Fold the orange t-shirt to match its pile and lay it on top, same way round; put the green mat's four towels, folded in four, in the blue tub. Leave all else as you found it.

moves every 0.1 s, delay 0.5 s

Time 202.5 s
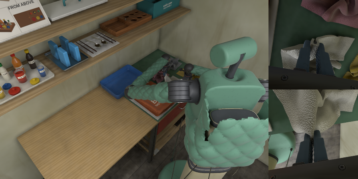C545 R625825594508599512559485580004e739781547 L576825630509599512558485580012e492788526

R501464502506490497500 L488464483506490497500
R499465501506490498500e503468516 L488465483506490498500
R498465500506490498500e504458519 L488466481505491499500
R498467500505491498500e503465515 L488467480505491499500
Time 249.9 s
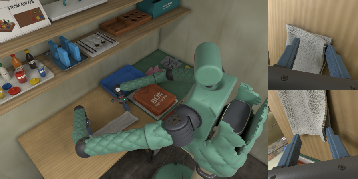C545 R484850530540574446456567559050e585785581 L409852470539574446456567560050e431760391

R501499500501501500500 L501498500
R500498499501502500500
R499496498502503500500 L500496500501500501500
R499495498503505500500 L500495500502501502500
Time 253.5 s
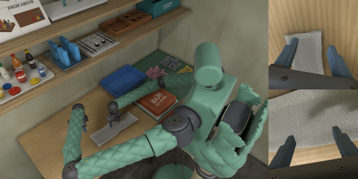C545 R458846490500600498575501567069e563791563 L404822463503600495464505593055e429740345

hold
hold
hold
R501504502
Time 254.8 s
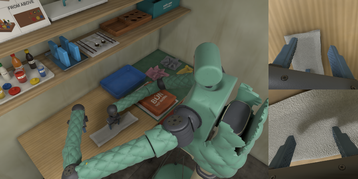C545 R457857491500600500577500564069e563794560 L403819461500600500465500594058e430738340

hold
R501500500
R501502500
R501503500
R501503500
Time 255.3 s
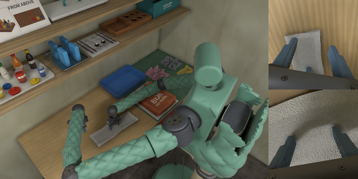C545 R457858492500600500577500564069e564794559 L403819461500600500465500594058e430738340

R501503500
R502503500
R502503500
hold
hold
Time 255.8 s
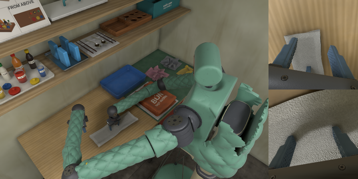C545 R457860492500600500577500564069e564795559 L403819461500600500465500594058e430738340

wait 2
R501503500500501500494
hold
R502502500500500500500
hold
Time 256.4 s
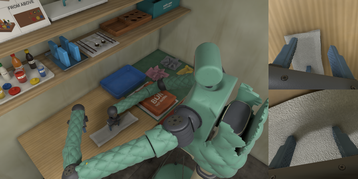C545 R457860492500600500577500564069e564795559 L403819461500600500465500594058e430739341

R502503500500500500492
hold
hold
hold
R502502500500500500492
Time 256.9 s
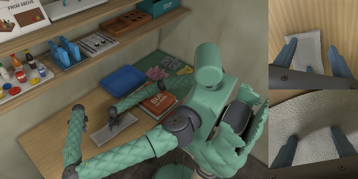C545 R456860492500600500577500563063e564795559 L403819461500600500465500594058e430739341

hold
R502503500
hold
R502503500500500500493
hold
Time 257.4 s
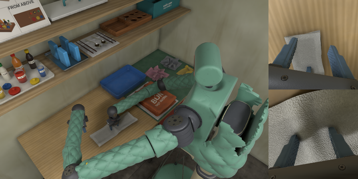C545 R456860492500600500577500563049e564795559 L403819461500600500465500594058e430739341

R502502500
hold
R502503500500500500492
hold
hold
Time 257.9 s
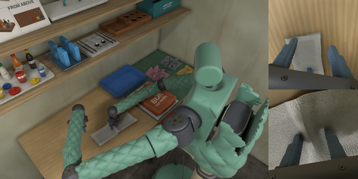C545 R456860492500600500577500563042e564795559 L403819461500600500465500594058e430739341

hold
R502503500500500500493
hold
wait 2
R502503500500500500492
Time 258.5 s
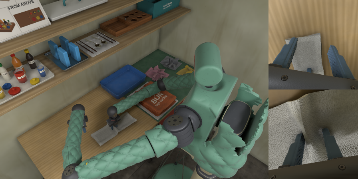C545 R456860492500600501577500563035e564795559 L403819461500600500465500594058e430739341

hold
hold
hold
R502502500500500500490
R502502500500500500490
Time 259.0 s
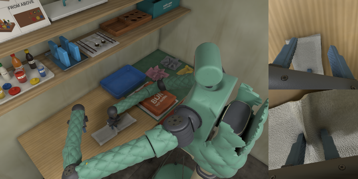C545 R456860492500600501577500563022e564795558 L403819461500600500465500594058e430739341

R502503501500500500493
hold
hold
hold
R502503500500500500495
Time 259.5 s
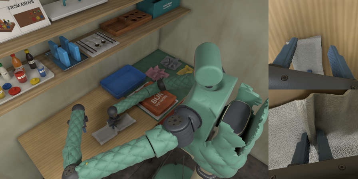C545 R456860492500600501577500564014e564795559 L403819461500600500465500594058e430739341

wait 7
R502497500
R502495500
R502489500
R502481500
R502471500
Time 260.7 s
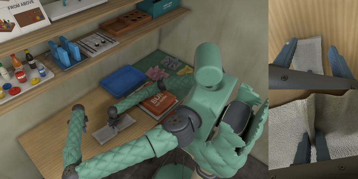C545 R456860492499600501577500564010e564795559 L403819461500600500465500594058e430739341

R502466500
R501463500e490487505
R501464500499500499500e489487505
R501463500e489488503
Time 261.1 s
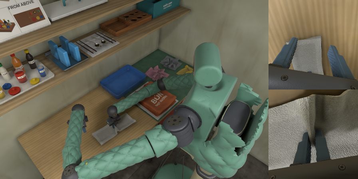C545 R456856492499600501577500564010e564794560 L403819461500600500465500594058e430739340

R502463501e490488503
R502463500
R502462501
R502463500
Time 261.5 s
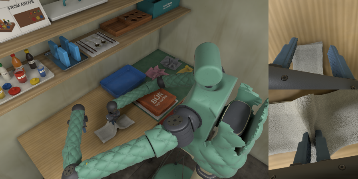C545 R457841491500600500577500564010e561789563 L403819461500600500465500594058e430739340

R501462500
R501463500e486480505
R501465500e483468512
R501469500e485469511
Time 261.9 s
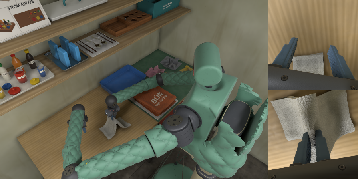C545 R457828492500600500577500564010e559785565 L403819461500600500465500594058e430738340

R502475500e488473509
R502483500e490478507
R502488500e492483505
Re494491501
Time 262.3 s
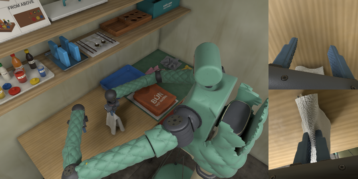C545 R457812492500600500577500564010e556779567 L403819461500600500465500594058e430738340

R501497500
hold
hold
hold
